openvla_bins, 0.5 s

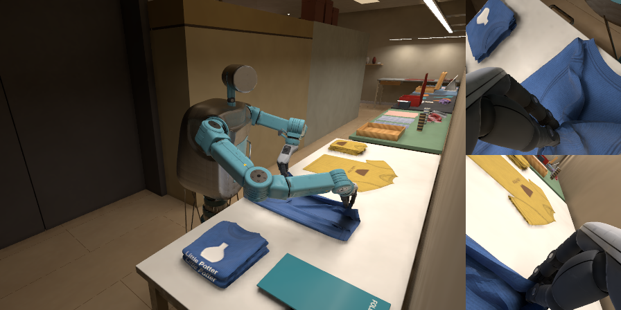R 466 197 1083, 22 83 51, 69 -50 52, 0, tips 15 37 125, 22 49 125, 5 50 126. L 241 84 1235, 17 84 51, 59 -50 63, 0, tips 14 -40 126, 21 -52 126, 2 -49 124. Base. Camera 1413, -1 -94 -34

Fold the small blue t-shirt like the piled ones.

122 138 118 141 128 113 0 128 128 128 128 128 128 128 128 128 101 158 104 141 130 118 0 128 128 128 128 128 128 128 128 128 128 128 128
